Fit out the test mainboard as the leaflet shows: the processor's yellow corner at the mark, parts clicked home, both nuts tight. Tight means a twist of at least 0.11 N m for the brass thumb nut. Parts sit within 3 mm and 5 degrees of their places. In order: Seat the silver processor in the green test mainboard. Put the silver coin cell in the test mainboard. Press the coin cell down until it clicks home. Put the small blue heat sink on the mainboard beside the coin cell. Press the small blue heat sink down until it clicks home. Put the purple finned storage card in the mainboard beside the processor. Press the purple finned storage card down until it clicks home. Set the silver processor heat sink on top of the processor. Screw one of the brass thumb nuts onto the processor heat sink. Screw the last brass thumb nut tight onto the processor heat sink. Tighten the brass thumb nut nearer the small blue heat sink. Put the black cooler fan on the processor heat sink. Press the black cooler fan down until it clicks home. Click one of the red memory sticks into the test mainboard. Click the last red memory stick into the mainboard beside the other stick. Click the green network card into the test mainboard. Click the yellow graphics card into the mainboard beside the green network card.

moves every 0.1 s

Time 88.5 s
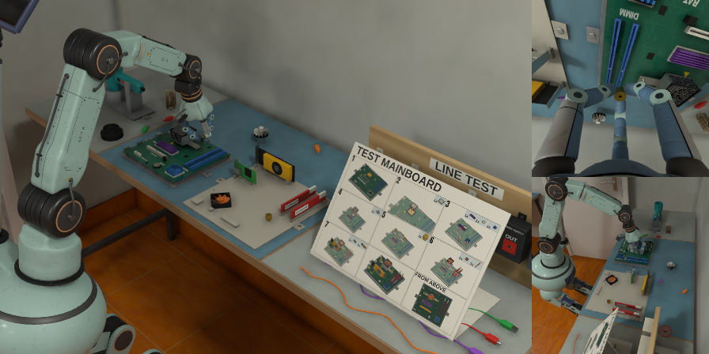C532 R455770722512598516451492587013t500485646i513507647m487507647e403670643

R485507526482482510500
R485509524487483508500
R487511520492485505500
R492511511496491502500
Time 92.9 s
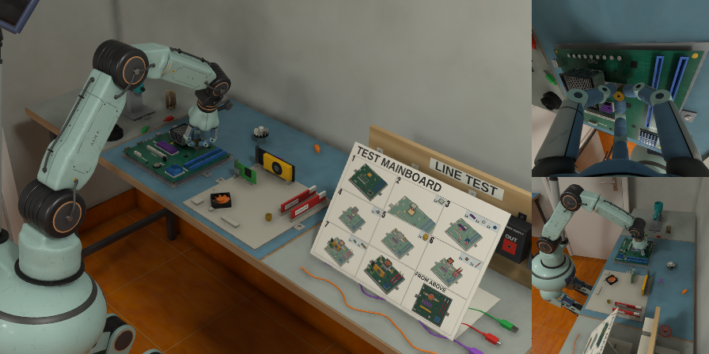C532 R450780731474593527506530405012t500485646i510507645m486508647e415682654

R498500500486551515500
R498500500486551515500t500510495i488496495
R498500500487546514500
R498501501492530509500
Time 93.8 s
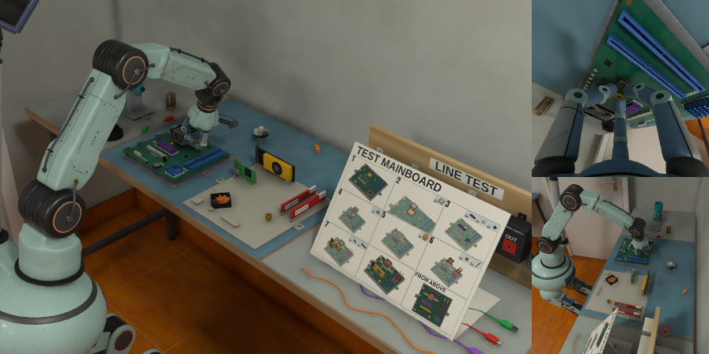C532 R449780731474593527435504424012t500486646i510507645m486508647e415682654

R499497501501496499500t500499500i501501500m499501500
R499498500506478494500t500497500i502502500m497501500
R499499500512459488500t500497500i502502500m497502500
R500500500514450485500
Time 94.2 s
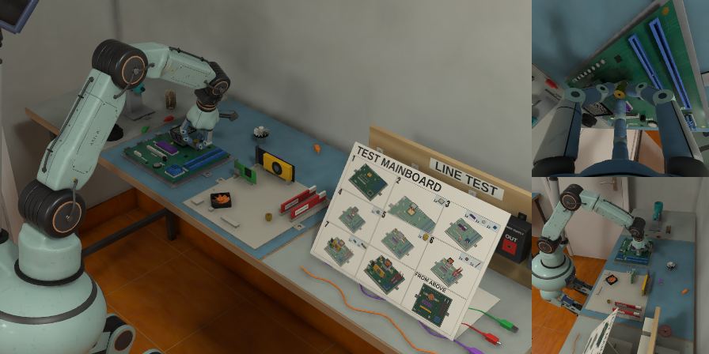C532 R449779731474593527471519406019t500482646i513510646m484509647e415681653

R500500500514448485500m498501500
R500500500514449485500
R500500500515448485500
R500500500515448485500
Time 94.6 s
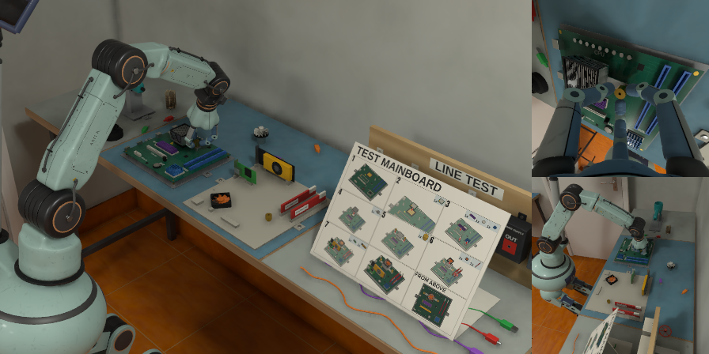C532 R449779731474593527549537421021t500482646i514510646m482510647e415681653

R500500500514449485500
R500500500514449485500i501500500
R500500500514448485500t500499500i502500500
R500500500514448485500
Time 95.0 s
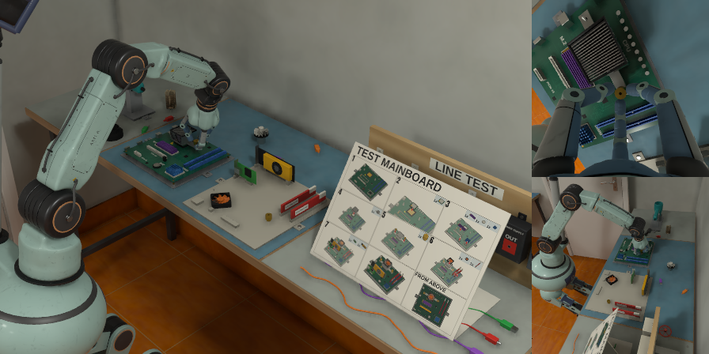C532 R449779731474593527594530487022t500481646i515510646m482510647e415681653

R500500500514449485500i502500500
R500500500514449485500t500499500
R500500500514448485500i502500501
R500500500514449485500
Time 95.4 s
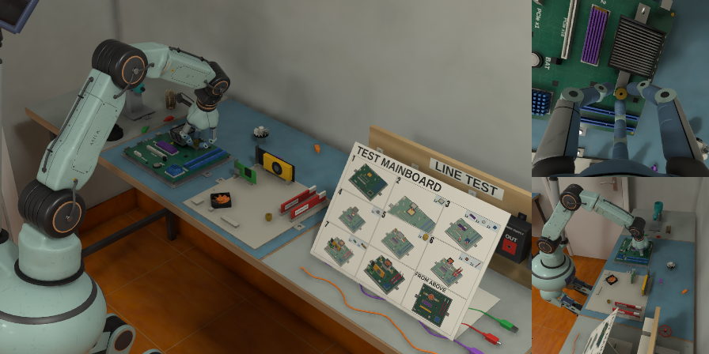C532 R449779731474593527579504561024t500480646i517510646m482510647e415681653

R501500500515448485500
R501500500515448485500m500500499
R500500500514448485500t500499501
R499500500514448485500
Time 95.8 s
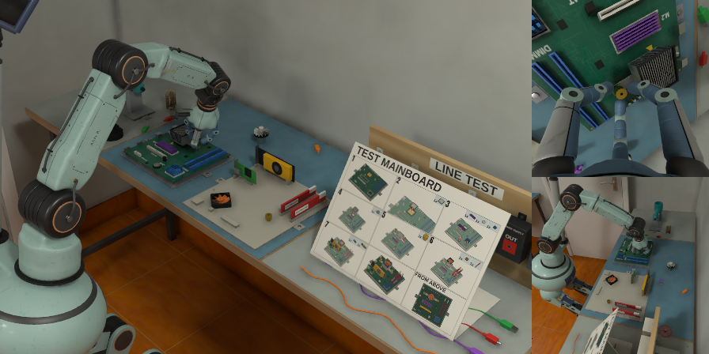C532 R449779731474593527512475596024t500480647i517510647m482510646e415682653

R500500501514449485500
R500500500514449485500
R500500500514449485500
R500500500515448484500
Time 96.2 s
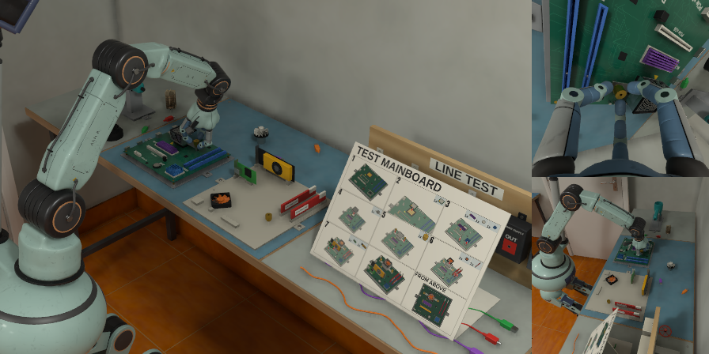C532 R449779731474593527446463575025t500479647i517510647m482510646e415682654

R500500500515449485500
R500500500514449485500
R500500500514449485500
R500502500514449485500
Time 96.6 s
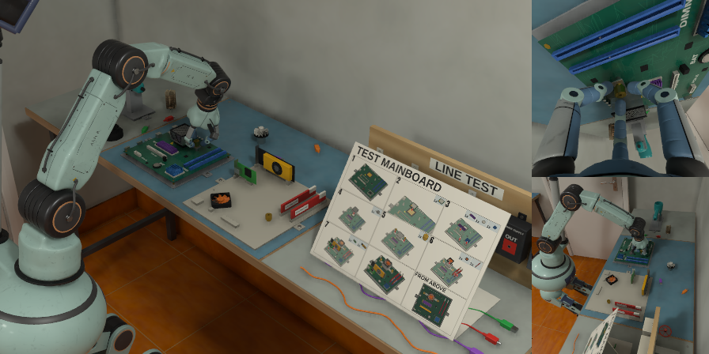C532 R449779731474593527404471506025t500479647i517510647m482510646e415682653

R500503500513453486500
R500502500508470491500
R500500500503488496500
R500500500501498499500
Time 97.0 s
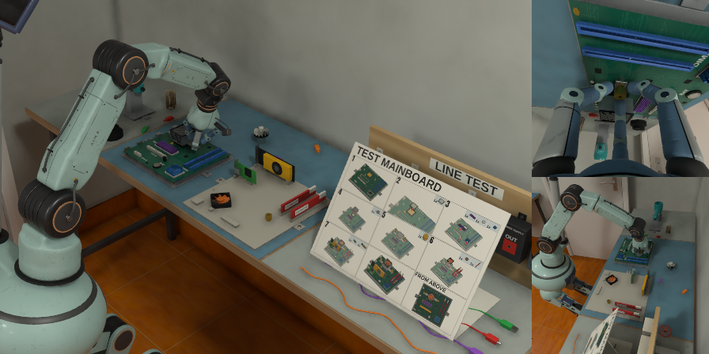C532 R449780731474593527409486460025t500479647i517510647m482510646e415682654

hold
hold
Rt500506500i495497500m504498501
R499501501
R499501501499502501500t500506500m504498500
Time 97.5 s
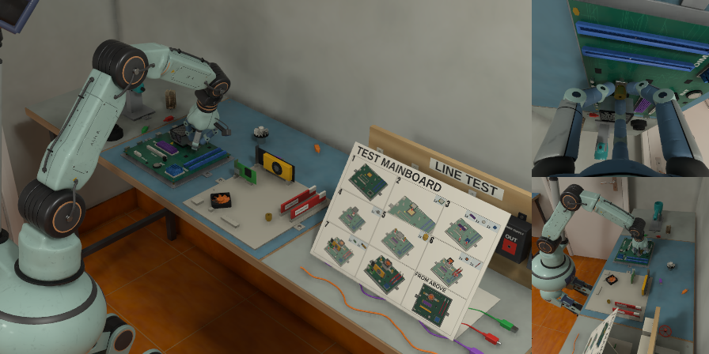C532 R449780731474593527409486460018t500483647i515509647m484509647e415682654

R500500500498507502500t500506500i495497500m506497500
R500500500493525507500t500501499i499500499m505497499
R500500500488544513500t500504498i496497498m504497498
R499501500486553516500t500508495i490495494m508494494
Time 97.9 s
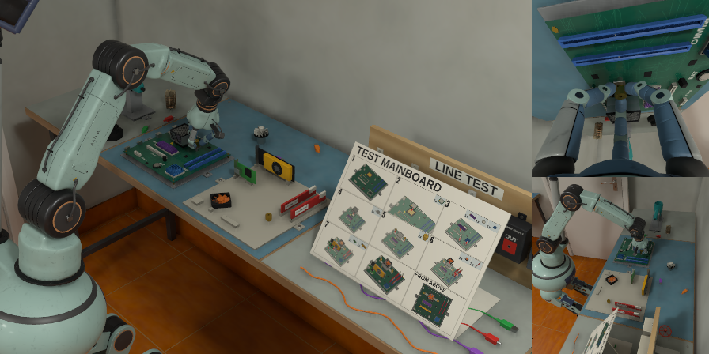C532 R449780731474593527403474496015t500484647i514508647m487508648e415682654

R500501500485555517500t500513494i486492492m512491492
R500500499484556517500t500513494i485492492m513491492
R499500499484555516500i485491491
R499500500485556516500i485490491
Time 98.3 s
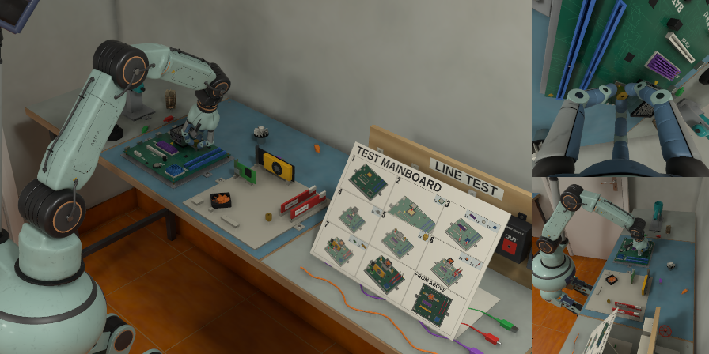C532 R449780731475593527442463573013t500486646i513509647m489508646e415682654

R499500500485555517500m511491493
R499500500485555517500
R499500500485555517500
R498499500485556517500
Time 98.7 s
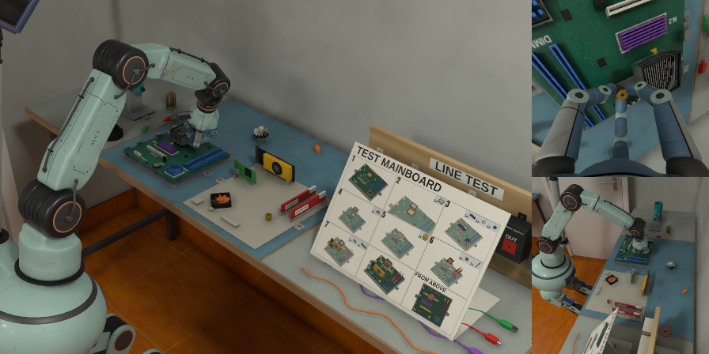C532 R450780731475593527523479595012t500486647i514508648m490507645e415682654

R499499500485555517500m509492495
R499499501485555517500i484490490
R498500501485555516500
R498500501485555516500
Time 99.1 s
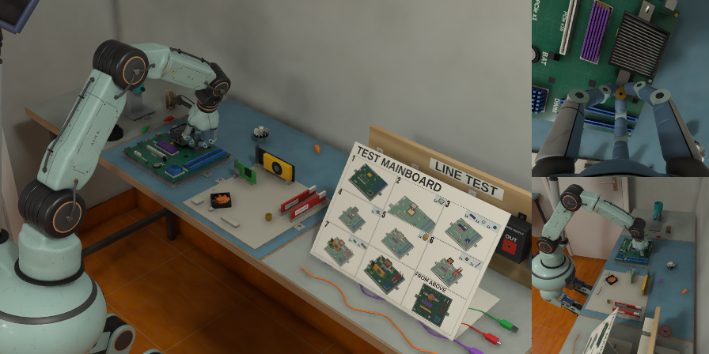C532 R449780731475593527587510548012t500485647i513507647m490507645e415682654

R499500501485556517500m508493496
R499500501486556517500
R499500501485555516500
R499500501485555516500
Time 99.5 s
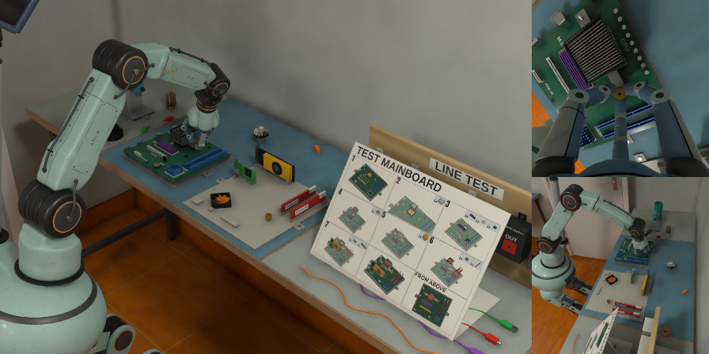C532 R449780731475593527587534465012t500485647i513507646m489507645e415682654

R499500501485555517500
R499500501485556517500t501513493i487491492m509492495
R500500501485556517500
R499500501485556516500
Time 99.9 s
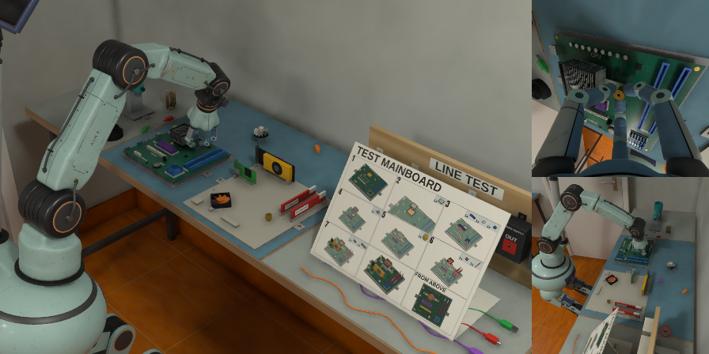C532 R449780731474593527523533408012t500485647i512506645m487506646e415682654

R499501501485555516500i488492494
R499501501485555517500t501513494m512492493
R499501501486552516500
R499501501492532510500
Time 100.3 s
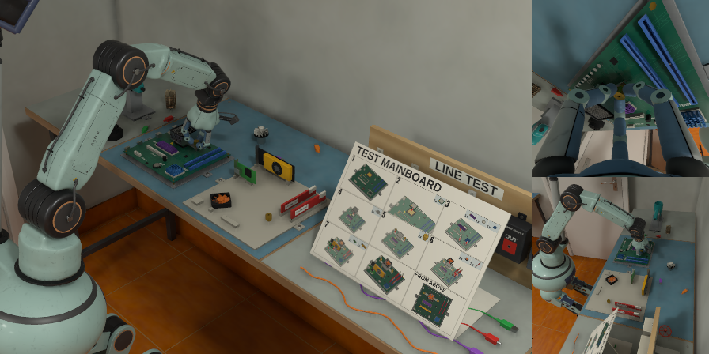C532 R449780731474593527443508418012t500486647i512506645m486507647e415682654

R499500501497512504500t501512494m514492491
hold
hold
R500499500t500509496i490495496m510493494
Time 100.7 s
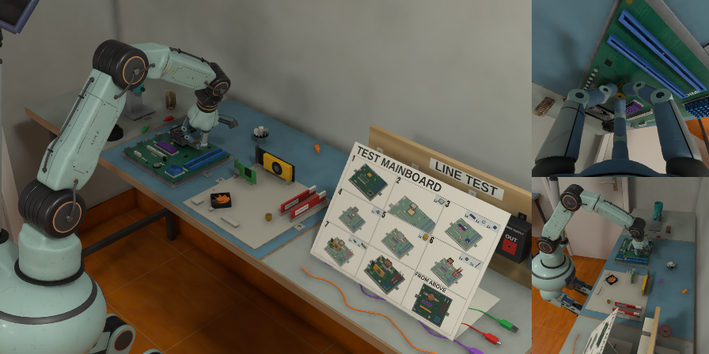C532 R449780731474593527434504425012t500486646i513505645m486507647e415682654

R500498500501496499500t500503499i497498499m504498498
R500498500506478494500t500499500i501500500m499500500
R500498500512459488500t500497500i503501500m497502500
R500499500514450486500t500495500i504502500m496503500
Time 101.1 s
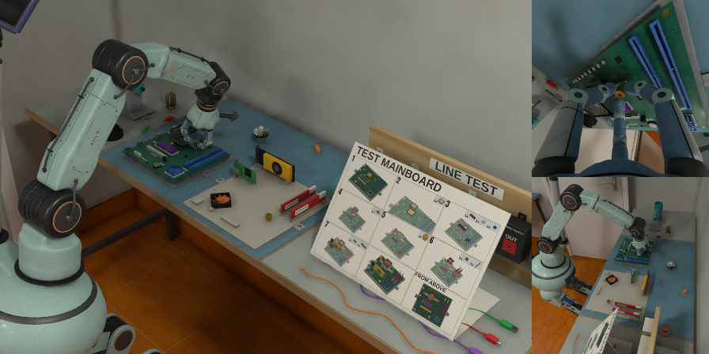C532 R449779731474593527470519406018t500484647i515507646m484508648e415682654

R500500500514449485500
R500501500515448485500t500498500
R500500500514449485500t500499499i500501500
R500500500514449485500i500501500m500501499
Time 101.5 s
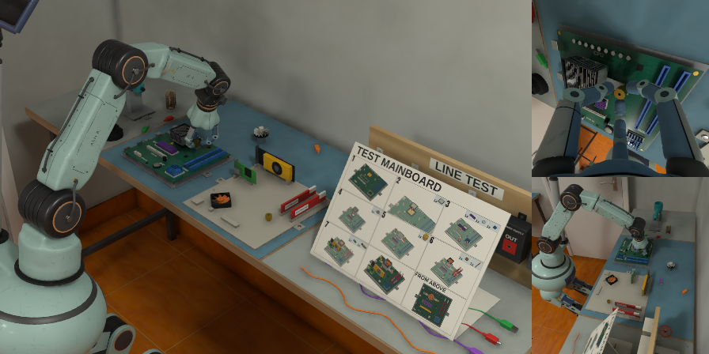C532 R449779731474593527548536420024t500480646i517509646m482510648e415682654

R500500500514448485500t500499500
R500500500515448485500i500501500m501500499
R500500500515448485500
R500500500514448485500
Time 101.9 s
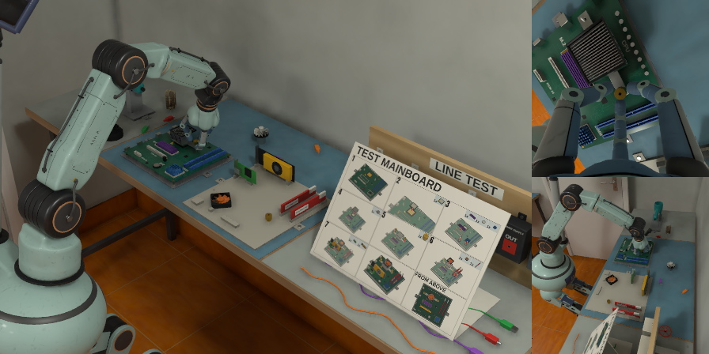C532 R449779731474593527594530486024t500480647i517509646m482510647e415682654

R500500500514448485500
R500500500514448485500
R500500500515448485500
R500500500514449485500
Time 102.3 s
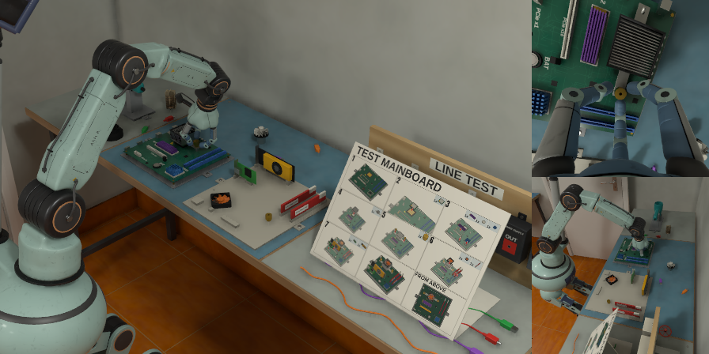C532 R449779731474593527579505561024t500480647i517510646m482510646e415682654

R500500500514449485500
R500500500515448485500
R501500500514449485500
R500500500514449484500
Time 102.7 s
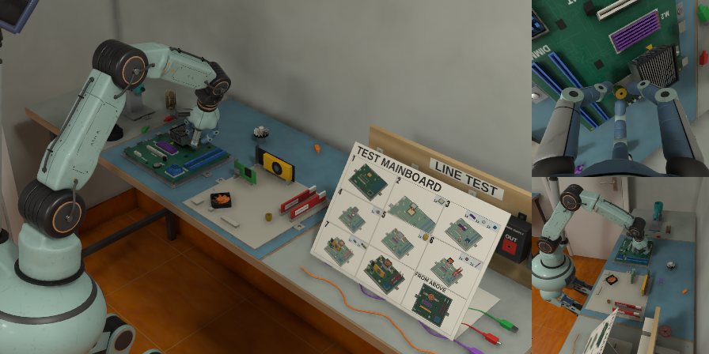C532 R450779731474593527513476596024t500480647i517510646m482510646e415682654

R499500500514448485500
R500500500514448485500
R501500500515448485500
R500500500514449485500
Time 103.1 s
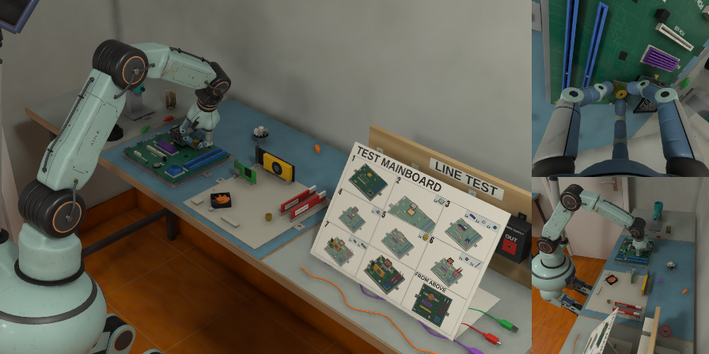C532 R449779731474593527438462569024t500480647i517510646m482510646e415682654

R500500500514448484500
R500500500514449485500
R500500500514448485500
R500502500514448485500
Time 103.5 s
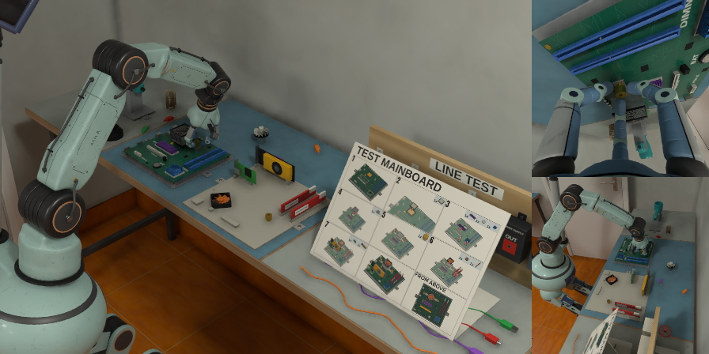C532 R449779731474593527404474497024t500480647i517510646m482510646e415682654

R500503500514452486500
R500502500509470491500
R500500500503489497500
hold
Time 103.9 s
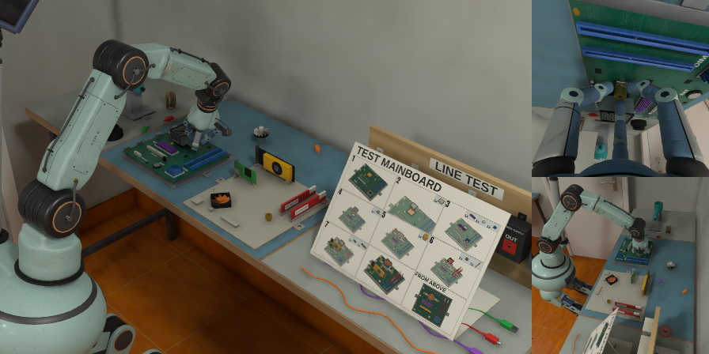C532 R449780731474593527410486460024t500480647i517510646m482510646e415682654

hold
R500501500t500505500i497498501m504498500
R499501500
R499501501500502500500t500505500i496498500m504498500
R500500501498507502500t500505500i495497500m504497500
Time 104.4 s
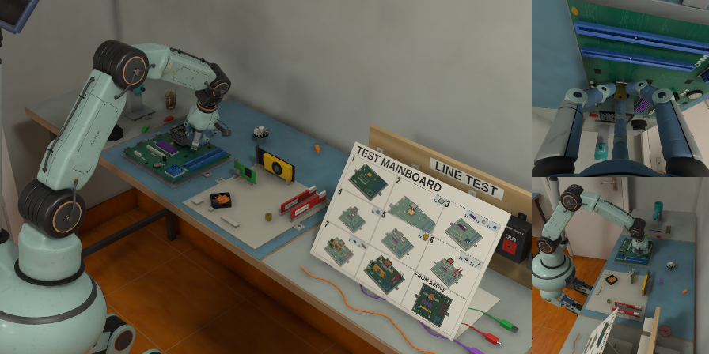C532 R449780731474593527409486461017t500484647i515508647m485509647e415682654

R500500500493525507500t500501499i498499499m501499499
R500500500488544513500t500505497i493496496m506496497
R500500500485554516500t500508496i487494493m511494494
R500500500485555516500t500511494i485493491m513492492
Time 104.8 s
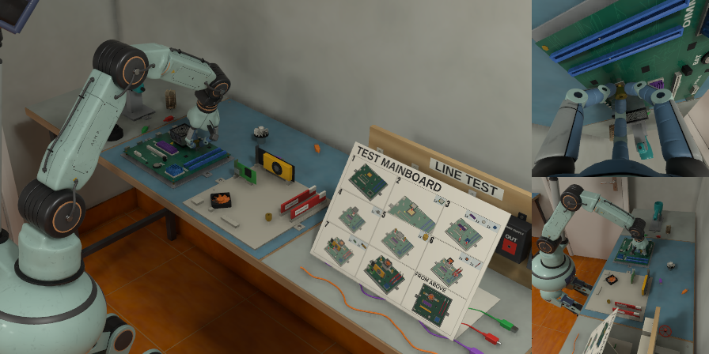C532 R449780731474593527407469518014t500485646i514507647m487508646e415682654

R500500500485555516500t500511495i486493492m512492493
R499499499485555517500i486492492m510492494
R499499499485556517500
R499499500484556517500
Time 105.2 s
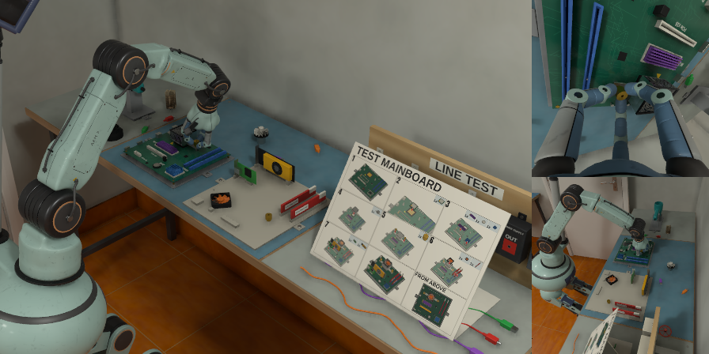C532 R449780731475593527460464584013t500486646i514508647m489508645e415682654

R499499500485555517500
R499500500485555517500
R499499500485556517500i484492491m508493495
R499499501485556517500
